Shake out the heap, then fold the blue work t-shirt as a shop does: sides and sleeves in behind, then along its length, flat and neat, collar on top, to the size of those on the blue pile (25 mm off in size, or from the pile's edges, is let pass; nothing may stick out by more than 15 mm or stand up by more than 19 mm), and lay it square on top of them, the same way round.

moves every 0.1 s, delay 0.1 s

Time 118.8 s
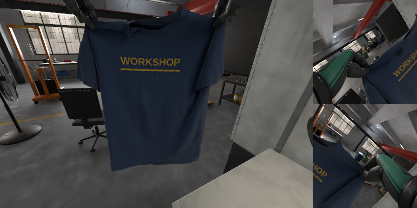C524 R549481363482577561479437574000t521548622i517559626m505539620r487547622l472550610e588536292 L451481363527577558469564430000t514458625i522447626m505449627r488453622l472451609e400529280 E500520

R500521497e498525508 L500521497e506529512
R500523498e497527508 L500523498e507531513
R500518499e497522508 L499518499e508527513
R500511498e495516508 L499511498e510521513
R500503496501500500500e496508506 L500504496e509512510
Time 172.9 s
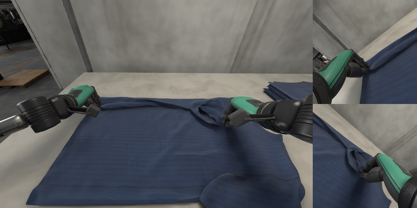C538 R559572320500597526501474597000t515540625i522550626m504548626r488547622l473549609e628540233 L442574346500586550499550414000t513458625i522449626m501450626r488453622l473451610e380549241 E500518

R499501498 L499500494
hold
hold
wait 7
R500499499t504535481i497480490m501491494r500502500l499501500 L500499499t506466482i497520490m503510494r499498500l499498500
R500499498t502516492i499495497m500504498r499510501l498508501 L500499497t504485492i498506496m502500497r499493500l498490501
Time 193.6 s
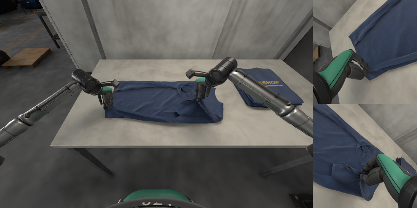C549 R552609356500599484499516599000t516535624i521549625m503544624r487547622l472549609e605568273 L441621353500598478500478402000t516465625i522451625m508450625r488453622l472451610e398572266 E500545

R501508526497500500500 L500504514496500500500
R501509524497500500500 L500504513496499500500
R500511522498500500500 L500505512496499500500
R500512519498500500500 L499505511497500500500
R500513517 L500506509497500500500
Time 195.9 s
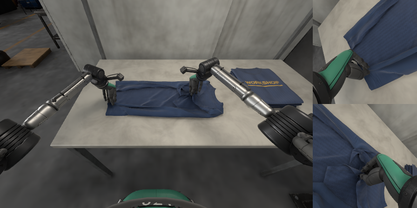C549 R552624381500598479499521598000t516535624i521549625m503544624r487547622l472549609e584568288 L441628366500594466500466406000t516465625i522451625m508449625r488453622l472451610e411572279 E500545

R502498511505501500500 L500500504
R501498511505500500500 L499500504
R501498510504500500500 L499499504
R501498510504500500500 L499499504
R501498511504500500500 L499499504
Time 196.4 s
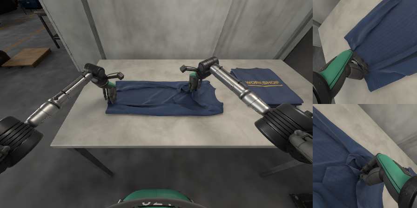C549 R553623387500599486500514599000t516535624i521549625m503544624r487547622l472549609e582567289 L441629368500594466500466406000t516465625i522451625m508449625r488453622l472451610e413571281 E500545

R501498510504500500500 L500500503
R501498507503500500500 L500500502
hold
L500499500
hold
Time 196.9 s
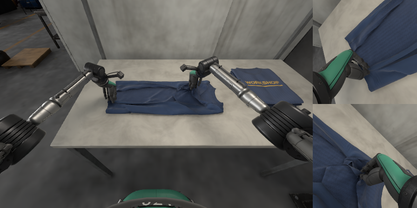C549 R553622391500600491500509600000t516535624i521549625m503544624r487547622l472549609e580567290 L440628369500594466500466406000t516465625i522451625m508449625r488453622l472451610e414571282 E500545

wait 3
R500500501t503531485i497482491m502495497r500502500l500502501 L500500501t504463482i497518491m496509495r500498500l500498500
R500500502t501515494i499497498m500507500r499510501l498508501 L500499502t501481492i499503498m496499498r499489501l499493500
R499500503t499496500i499514500m500516501r500515500l499518501 L500499503t500504498i499486500m497486500r500484501l499482501
R500501502t499488501i500520500m499519501r500517500l500519500 L500499503t500513500i499481500r500483500l500480500
R500501502t499484502i499520499m500515500r501511499l501512499 L500499503t500517500i499481499m500484500l501488500
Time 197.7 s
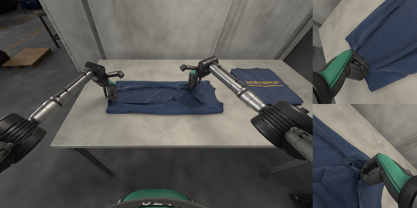C549 R553623392500600491500509600005t515536623i521556625m504556625r487559622l470562610e580567291 L440628370500594466500466406006t515463623i521443625m504441625r487441622l471438610e414571282 E500545

R500500502t500490501i500511500m500511500r500509500l501507499 L500499503t500511501i500489500m500491500r500492499l501493499
R500500503i500503500r500505500l501503499 L500499503t500503500i500497500
L500499503m500499500r500497500
R500500502 L500499503
R500500502t500501500i500499500 L500499503i500501500
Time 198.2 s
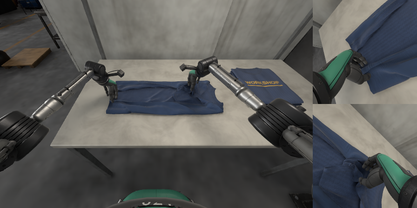C549 R553623393500600491500509600032t515523624i521571625m504570625r487570622l472572609e578566292 L440628372500594466500466406032t515477624i521429625m504430625r487430621l472428609e416570284 E500545

R500500502 L500499502
hold
hold
R500498500 L500498500
R500490501 L500491503
R501479502 L499481506501500501500
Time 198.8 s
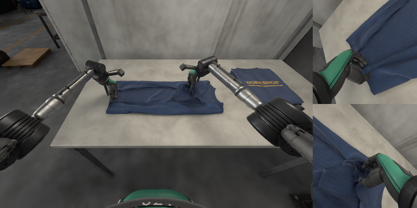C549 R553623394500600491500509600031t515524624i521570625m504570625r487570622l472572609e577565292 L440628372500594466500466406031t515476624i521430625m504430625r487430622l472428609e417570284 E500545

R504466500503500500500e517491498 L497469505506500500500
R509458496506500500500 L494460501512500500500
R517452490506500500500 L487453495515500500500e464495479
R521453488505500500500 L483453491514500500500e463492478
R516468491 L486469493509500500500
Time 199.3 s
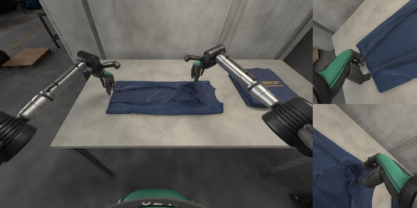C549 R556607393500600497500503600031t515524624i521570625m504570625r487570622l472572609e587563290 L438612374500598479500479402031t515476624i521430625m504430625r487430622l472428609e408567281 E500545

R506487496501500500500 L494488497
hold
R501501502
hold
R497504496502503499500t500504500i500496500m500495500r500494500l500495500
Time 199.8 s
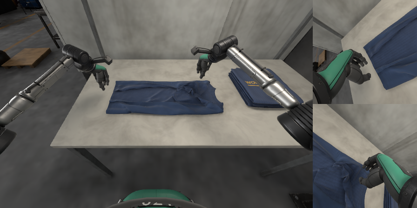C549 R560599391500600500500500600031t515524624i521570625m504570625r487570622l472572609e592561287 L434605373499599487501487401031t515476624i521430625m504430625r487430622l472428609e402565276 E500545

R491511489506507499500
R487518483510511498500t500504500i500496500m500495500r500494500l500495500
R486520482511512498500t500504500i500496500m500495500r500494500l500495500
R485520482511512498500i500496500m500495500r500494500l500495500
R485520482511512498500t500504500i500496500m500495500r500494500l500495500
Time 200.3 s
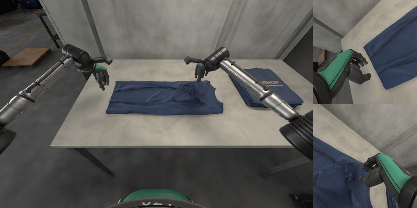C549 R557604386503599511513489599021t515529624i521565625m504564625r487563622l472566609e595567282 L434605373499599486500486401031t515476624i521430625m504430625r487430622l472428609e402566277 E500545

R485520482511512498500t500504500i500496500m500495500r500494500l500495500
R485520482511512498500t500504500i500496500m500495500r500494500l500495500
R486519485510512498500t499504500i500496500m500495500r500494500l501495500
R489518489509513497500t499504500i500495500m500495500l501495500
R491517492508513496500t500504500i500495500m500495500l500495500
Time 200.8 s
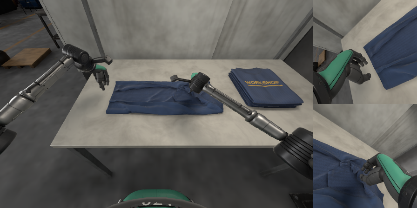C549 R550614378510595528532470590008t515535624i521558625m504556625r487553622l472558609e593577276 L434604373499599486501486401031t515476624i521430625m504430625r487430622l472428609e402565277 E500545

R492517494508513496500t500504500i500495500m500496500
R491517494507512496500t500504500i500495500e479510503
R492517494507512496500t500505500e478509504
R494516495506510496500t500503499i500498499m500499499e480507502
R497515497t502515494i499491496m500496498
